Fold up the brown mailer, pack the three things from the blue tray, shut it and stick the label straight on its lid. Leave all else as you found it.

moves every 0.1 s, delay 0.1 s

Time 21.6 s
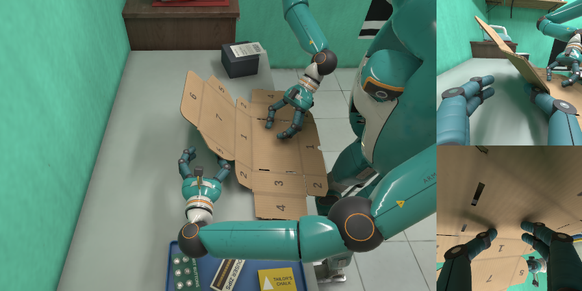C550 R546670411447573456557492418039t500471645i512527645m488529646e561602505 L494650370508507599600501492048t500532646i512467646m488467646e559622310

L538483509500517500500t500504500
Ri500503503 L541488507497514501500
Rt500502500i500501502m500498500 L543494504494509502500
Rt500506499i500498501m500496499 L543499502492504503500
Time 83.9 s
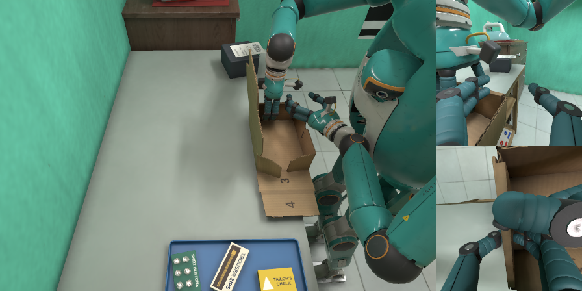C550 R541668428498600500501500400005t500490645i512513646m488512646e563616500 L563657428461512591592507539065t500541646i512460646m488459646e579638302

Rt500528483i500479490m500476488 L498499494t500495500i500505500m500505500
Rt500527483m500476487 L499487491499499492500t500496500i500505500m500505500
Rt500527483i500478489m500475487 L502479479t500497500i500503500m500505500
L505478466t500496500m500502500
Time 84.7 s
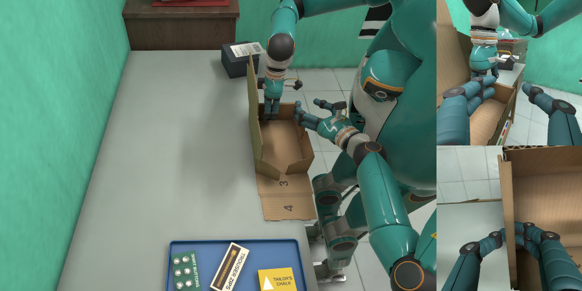C550 R541668428498600500501500400003t500492644i512512646m488512646e563616500 L564648407462517591592501538044t500530645i512469646m488468646e582622282

L491502459499506501500i500498500m500499500
L492504468498504501500
L492506474498503501500e561524497
L493504476498502501500e546517501
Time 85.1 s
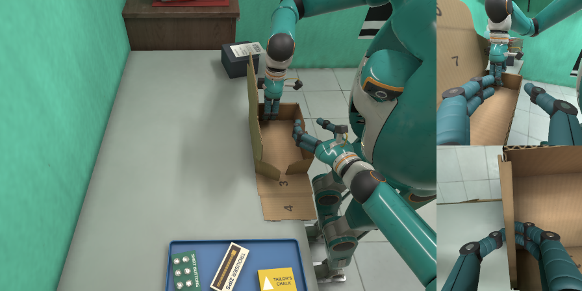C550 R541668428498600500501500400003t500492644i512512646m488512646e563616500 L561648390469518593595502531050t500534645i512467646m488467647e605619268

L493502477499503501500e530507500
L491504472499504501500
L485506459498507502500
L480509449497509502500
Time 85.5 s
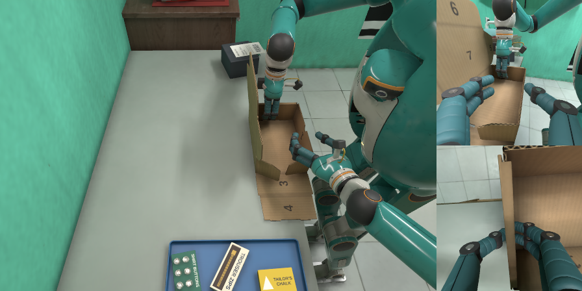C550 R541668428498600500501500400003t500492644i512512646m488512646e564615500 L559649380474520595597504526050t500534645i512467646m488467647e621623268

L476511449497510502500
L470515458497510503500
L461521471498509503500
Rm500474486 L456526484498508503500
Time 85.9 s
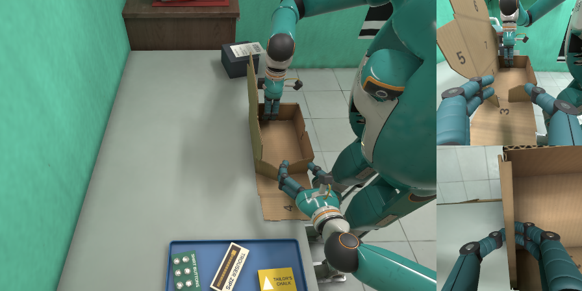C550 R541668428498600500501500400003t500492644i512512646m488512646e564615500 L548652357487522597599509511050t500534645i512467646m488467647e620623268

L456529494498507503500
L462526503498505502500
L473520514498503501500
L485513520
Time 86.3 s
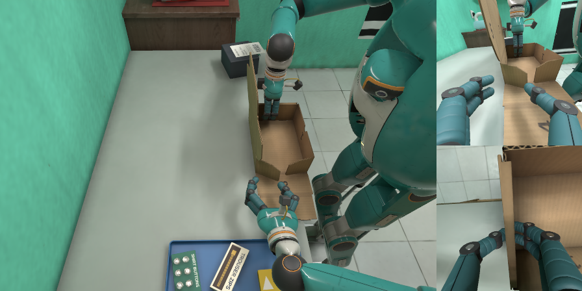C550 R541668428498600500501500400003t500492644i512512646m488512646e564615499 L532662353495523597599513502050t500534645i512467646m488467647e602631278

L493508518
L496504512
hold
hold
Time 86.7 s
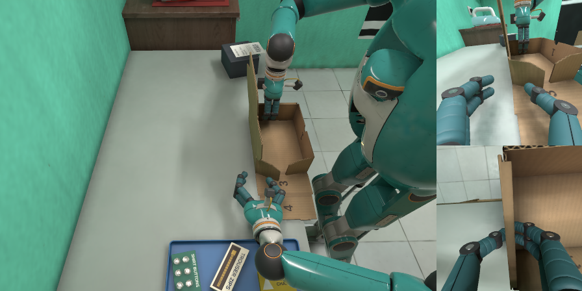C550 R541668428498600500501500400003t500492644i512512646m488512646e564615499 L526667360497524597599514500050t500534645i512467646m488467647e596634283

hold
hold
L503501507t500498500i500502500m500502500
L505501514500501499500t500495500i500505500m500505500
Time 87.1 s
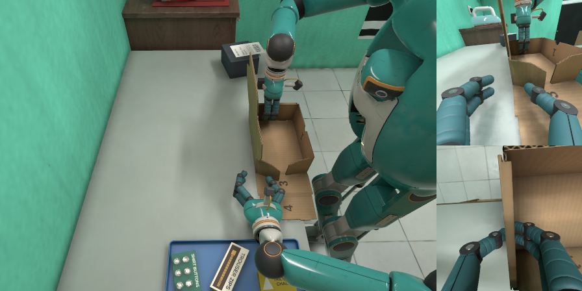C550 R541668428498600500501500400003t500492644i512512646m488512645e564615499 L526667361497524597599514500050t500534645i512467646m488467647e596634283

L506501516
L505500516500500499500t500495500i500505500m500505500e499501500
L505500516t500495500i500505500m500505500
L503500515t500495500i500505500m500505500
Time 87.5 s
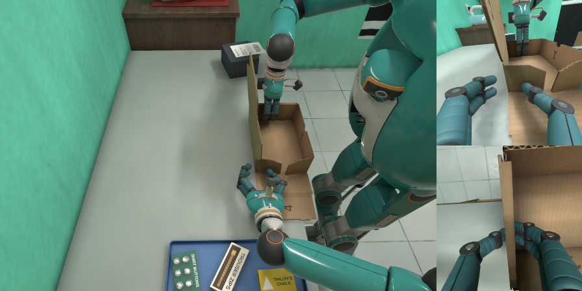C550 R541668428498600500501500400003t500492644i512512646m488512645e563616500 L528667368498524597599512499040t500529645i512472646m488472647e596635284

L500499514t500495500i500505500m500505500
L499500513t500496500i500505500m500505500
L499500512t500496500i500505500m500505500
L499501510t500496500i500505500m500505500
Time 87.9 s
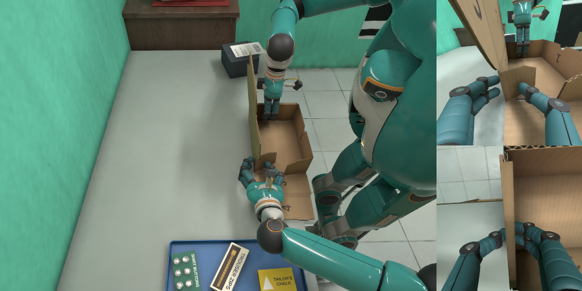C550 R541668428498600500501500400003t500492644i512512646m488512645e563616500 L528667373498524597599512499030t500524645i512477646m488477647e595636286

L498501507t500501500i500505500m500505500
L497501506i500499500m500505500
L497501506m500505500
L497501505m500505500
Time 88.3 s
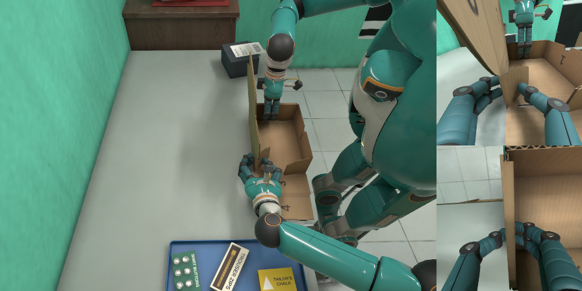C550 R541668428498600500501500400003t500492644i512512646m488512645e563616500 L527667376498524597599512499024t500523645i512480647m488483647e594637288

L497501504i500499500m500505500
L497501503m500505500
Lm500505500
Lt500501500m500505500
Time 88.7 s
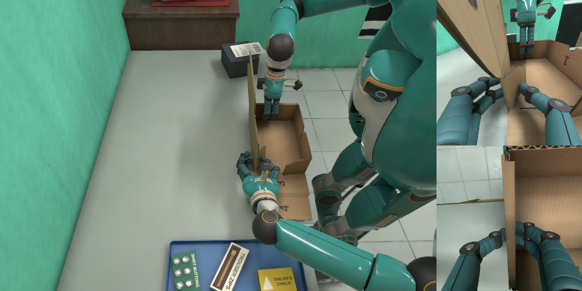C550 R541668428498600500501500400003t500492644i512512646m488512645e563616500 L526668378498524597599512499023t500523645i512478647m488488647e592637289

Lt500499500i500501500m500501500
Lt500495499i500504499m500503498
Lt500490497i500507498m500506497
L497500501500502499500t500485494i500511496m500511494
L495500502500503499500t500484494i500512496m500514494
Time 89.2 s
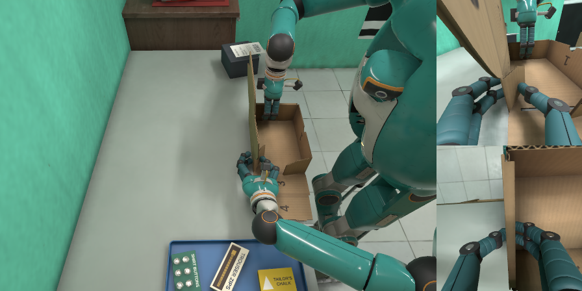C550 R541668428498600500501500400003t500492644i512512646m488512645e563616500 L526668378498524597599512499018t500521645i512481646m488490646e592637289

L495500502500502500500t500489496m500512494
Lt500491497i500507498m500512495
Lt500491497
Lt500490497i500506499
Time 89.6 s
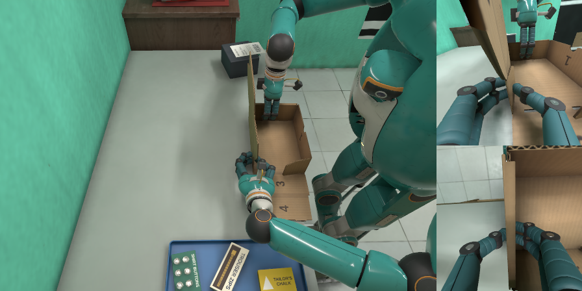C550 R541668428498600500501500400003t500492644i512512646m488512645e563616500 L525668379501524597599512496003t500513642i512491643m488496644e589637291

Rt500526484m500474485 Li500506498m500513495
Lt500489496i500507498
hold
Lt500488495i500508497m500514494
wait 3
L501501501i500509496
hold
hold
Lt500494498i500505498m500507497
Lt500501500i500500501m500501500
L500501500t500502500i500498500m500499500
Lt500503500i500497500m500497500
Lt500503500i500496500m500496500
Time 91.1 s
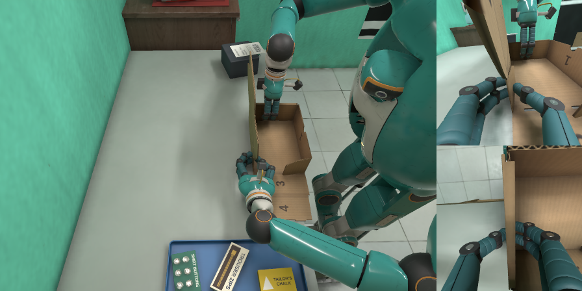C550 R541668428498600500501500400003t500492644i512512646m488511645e563616500 L525668378500524597599512497005t500514643i512490645m488495646e590637291

Lt500509501i500491501m500487500
L500500500t500515501i500488501m500481500
Lt500516501i500489501
Lt500514501i500492501
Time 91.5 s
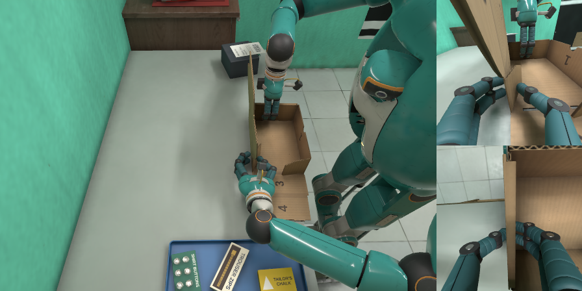C550 R541668428498600500501500400003t500492644i512512646m488511645e563616500 L525668378501524597599512497022t500523644i512483645m488485646e590637291

Lt500509501
hold
L500500498i500499501m500499501
L501500493t500499501
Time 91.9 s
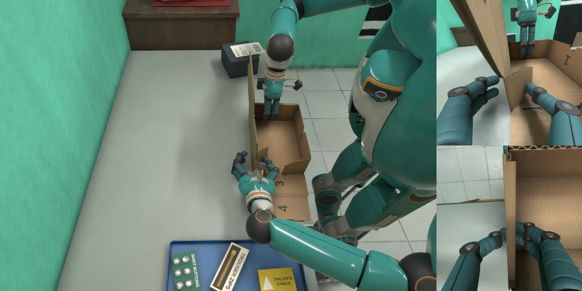C550 R541668428498600500501500400003t500492644i512512646m488511645e563616500 L525668378500524597599512497044t500536645i512475646m488475646e590637291

L501500485t500496500
L503499476t500494500
L506498468t500494500
L510496463t500495500e514489481
